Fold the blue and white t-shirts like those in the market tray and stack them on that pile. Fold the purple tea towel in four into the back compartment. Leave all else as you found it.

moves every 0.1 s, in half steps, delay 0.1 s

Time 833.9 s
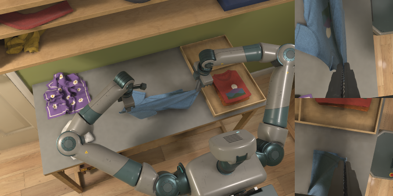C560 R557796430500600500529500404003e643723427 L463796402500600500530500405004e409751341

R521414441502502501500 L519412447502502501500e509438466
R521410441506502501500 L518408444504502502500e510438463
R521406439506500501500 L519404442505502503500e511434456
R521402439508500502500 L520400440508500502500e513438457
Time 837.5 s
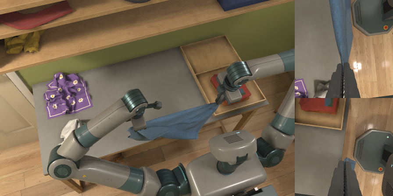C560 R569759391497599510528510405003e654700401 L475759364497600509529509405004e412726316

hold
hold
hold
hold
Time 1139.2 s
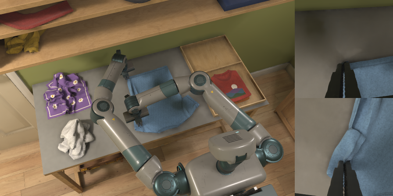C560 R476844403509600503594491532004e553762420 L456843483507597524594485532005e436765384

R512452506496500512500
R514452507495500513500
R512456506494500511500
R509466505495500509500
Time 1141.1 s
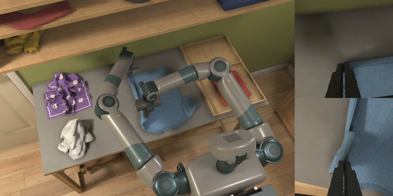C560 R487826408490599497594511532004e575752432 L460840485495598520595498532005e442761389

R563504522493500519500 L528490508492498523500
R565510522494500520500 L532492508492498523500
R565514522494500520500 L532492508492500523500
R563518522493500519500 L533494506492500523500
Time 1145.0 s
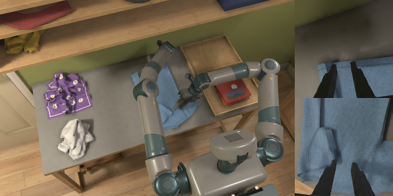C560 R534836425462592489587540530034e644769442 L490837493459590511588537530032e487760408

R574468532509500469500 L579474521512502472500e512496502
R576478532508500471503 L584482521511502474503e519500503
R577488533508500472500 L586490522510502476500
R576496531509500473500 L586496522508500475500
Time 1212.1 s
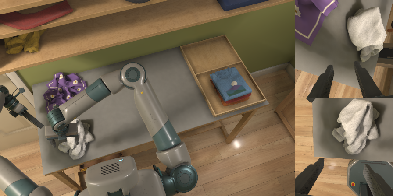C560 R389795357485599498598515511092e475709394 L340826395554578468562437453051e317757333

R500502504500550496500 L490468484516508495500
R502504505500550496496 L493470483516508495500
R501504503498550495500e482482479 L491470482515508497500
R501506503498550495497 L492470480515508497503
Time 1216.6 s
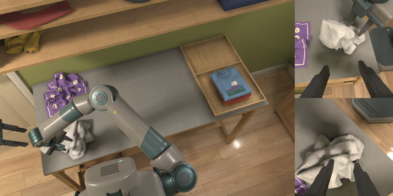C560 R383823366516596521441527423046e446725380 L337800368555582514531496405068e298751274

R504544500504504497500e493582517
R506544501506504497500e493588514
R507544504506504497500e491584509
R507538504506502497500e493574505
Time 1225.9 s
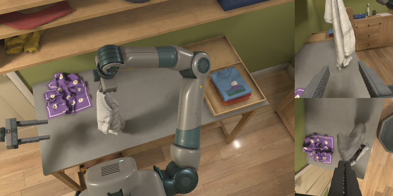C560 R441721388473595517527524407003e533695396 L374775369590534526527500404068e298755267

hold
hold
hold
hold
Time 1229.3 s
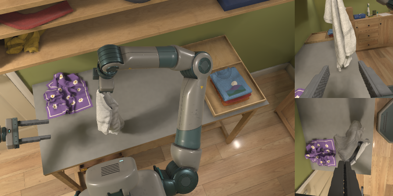C560 R441721388473595517505519402003e534693395 L375775369590534526527500404068e298755268

R503498499489542508500 L511498501
R504498497489540508500 L511498501500498500500
R504498497487540507500 L511498501
R504498497487540507500 L511498501
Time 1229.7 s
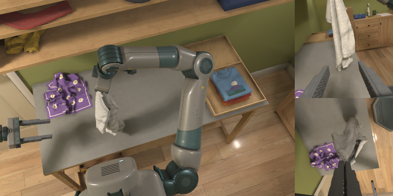C560 R441721388473595517479512403003e536691393 L377775369590534526528500404068e298755269

R503498499487542507500 L511498501
R503500499489542508500e506486488 L511498501
R503498499489542508500 L512498502
R504498497489542508500 L512498502
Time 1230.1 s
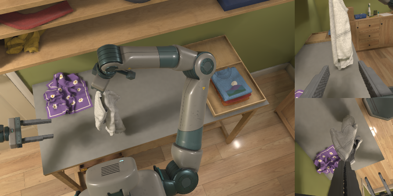C560 R441721389474595517456504410003e537689391 L378775370590534526528500404068e298755269

R504498497489542508500 L512498502
R504498497489542508500 L511498501
R503498499489540508500 L511498501
R503498499489540508500 L511498501
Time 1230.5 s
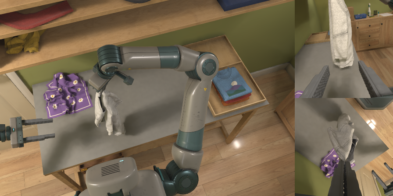C560 R441721388474595517437496423003e538687389 L379775370590534526528500404068e298755270

R503498499489540508500 L511498501e498494508
R504498497487542507500 L511498501
R504498497487542507500 L511498501
R504498497489542508500 L511498501
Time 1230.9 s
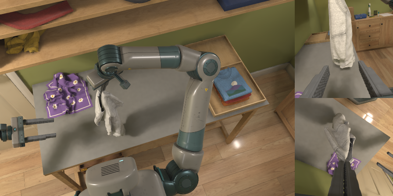C560 R441721389474595517421489440003e539685388 L381775371590534526528500404068e298754271

R503498499489540508500 L511498501
R503498499489540508500 L511498501
R504498497489540508500 L512498502
R504498497489540508500 L512498502
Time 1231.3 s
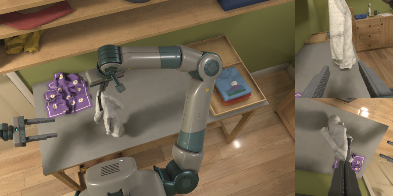C560 R441721389474595517410482460003e540683386 L382775371590534526528500404068e298754272

R504498497490534506500
R503498499493526505500 L509498500
R503498499495516504500
hold
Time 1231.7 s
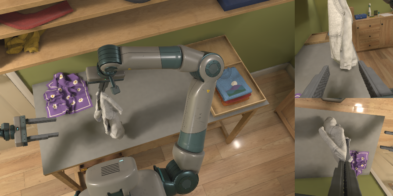C560 R441721389473595517405477479003e540682385 L383775372590534526528500404068e298754272

hold
R504498497500502500500
hold
hold
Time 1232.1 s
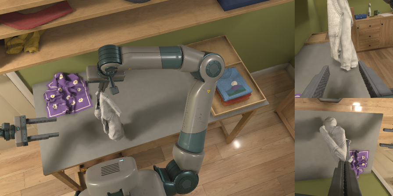C560 R441721389473595517405476481003e540682385 L383775372590534526528500404068e298754273

hold
hold
hold
hold
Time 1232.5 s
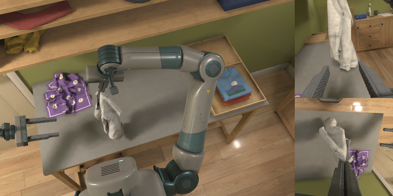C560 R441721388473595517405477481003e540682385 L383775372590534526528500404068e298754273

hold
hold
hold
hold
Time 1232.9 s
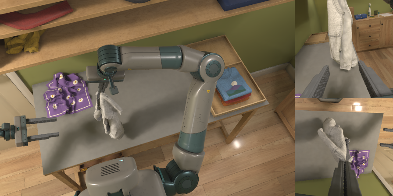C560 R441721388473595517405477481003e540682385 L383775372590534526528500404068e298754273

hold
hold
hold
hold
hold
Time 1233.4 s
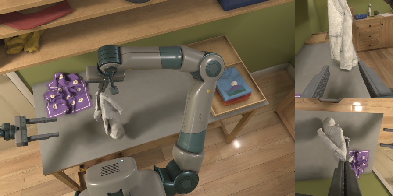C560 R441721388473595517405477481003e540682385 L383775372590534526528500404068e298754273

hold
hold
hold
hold
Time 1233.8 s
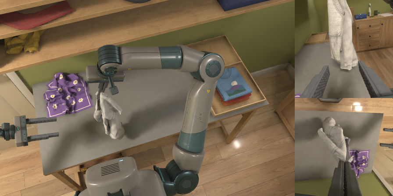C560 R441721388473595517405477481003e540682385 L383775372590534526528500404068e298754273

hold
hold
hold
hold
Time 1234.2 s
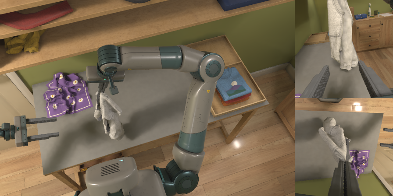C560 R441721388473595517405477481003e540682385 L383775372590534526528500404068e298754273

hold
hold
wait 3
R504498497497504501500 L509496500502498501500
R504498497496510503500 L514494503503496499500
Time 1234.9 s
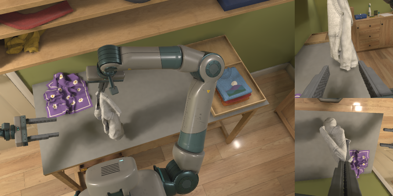C560 R441721388473595517405476482003e540682385 L383775372590534526528500404068e298754273

R503498499494518503500e501494489 L525490508501492498500
R503498499493526505500 L534486513501490498500
R503498499493530505500 L539484516501488498500
R504498497491534504500e499494493 L544482516501488498497e500488513
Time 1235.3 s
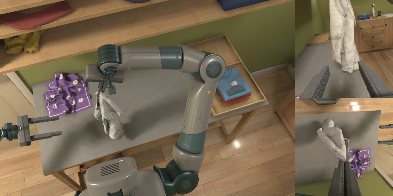C560 R441721389473595517404474494003e541681383 L388773374589533531533500406068e298754273

R504496497491534504500 L543482518501488498500
R504498497490534506500 L543482518501486498500
R503498499490534506500 L541484517501486498500
R504498497492532507500 L542484515502486501500
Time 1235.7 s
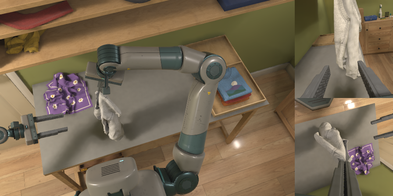C560 R441721388474595517405471514003e541679381 L394771377587532538540500408065e298752275

R504498497492532507500 L544482516501488498500
R504498497492532507500 L544482516501488498497
R503498499490534506500 L543482518501488498500
R503498499490534506500 L543482518501488498500
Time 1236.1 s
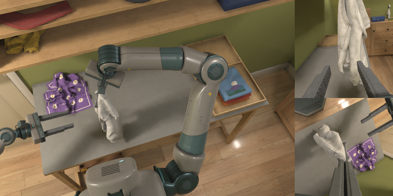C560 R441721388473595517411469533003e542678380 L401768379584532544546500411062e298751279

R504498497490534506500 L543484518501488498500
R504498497491532504500e501486485 L542484515501488498500
R504496497493528505500 L536486512502488501500
R504496497494522503500 L529488508502492501500
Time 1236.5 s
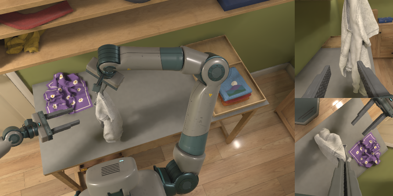C560 R441721388474595517418469548003e542677378 L406767382582531548551500414062e298748282

hold
hold
L504498500
R501498498
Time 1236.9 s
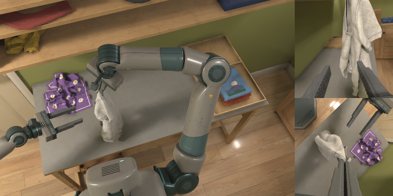C560 R441721388474595516422469555003e542675377 L409766383580531551553501415062e299745285

hold
hold
hold
hold
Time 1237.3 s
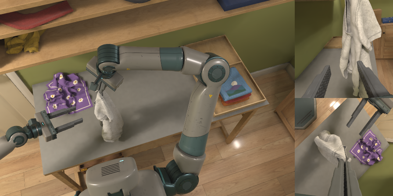C560 R441721388474595516422469555003e542675377 L409766383580531551553501415062e299745285

L505498498
hold
hold
hold
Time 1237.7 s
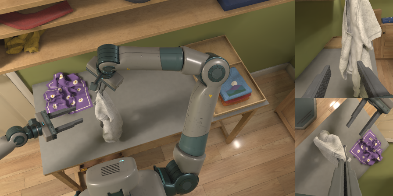C560 R441721388474595516422469555003e542675377 L409766383580531551553501415062e299745285

L503498499
hold
hold
hold
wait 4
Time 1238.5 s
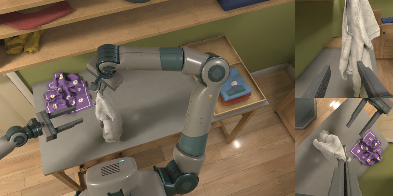C560 R441721388474595516422469555003e542675377 L409766383580531551553501415062e299745285

hold
hold
hold
hold
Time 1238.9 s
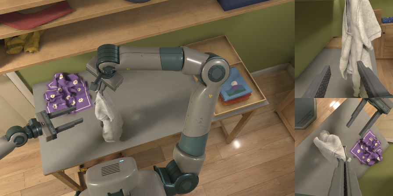C560 R441721388474595516422469555003e542675377 L409766383580531551553501415062e299745285

hold
hold
hold
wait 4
L504500505500502500497
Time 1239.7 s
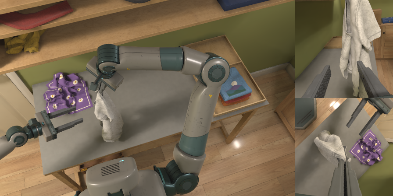C560 R441721388474595516422469555003e542675377 L409766383580531551553501415062e299745285

L507502513500506500500
L512506524500514500497
L515508532500520500494
L519510537500524500500e511526571
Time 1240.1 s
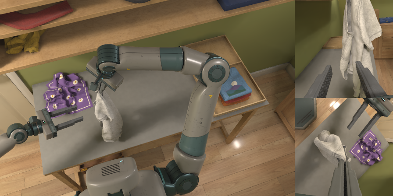C560 R441721388474595517422469555003e542675377 L410767386583531546548500412053e300747290

L522510536500524500497
L526510532500526500500
L530510529500526500496
L532510526500526500500
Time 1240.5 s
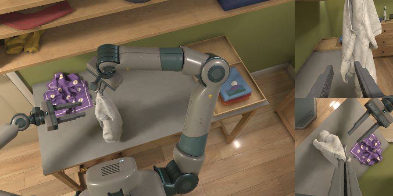C560 R441721388474595516422469555003e542676376 L414769392589531533535500406046e302751302

L533510524500524500500
Re498500504 L533512519500522500500e524534567
L535512516500518500497e524536562
L537512510500512500500
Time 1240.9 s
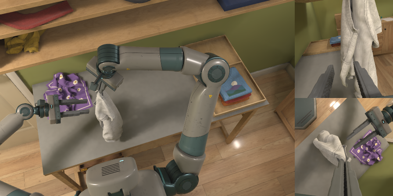C560 R441721388474595516422469555003e542675376 L419771396593531521522500403043e306756313

L541512508
L544510507
L546512508
L546514506
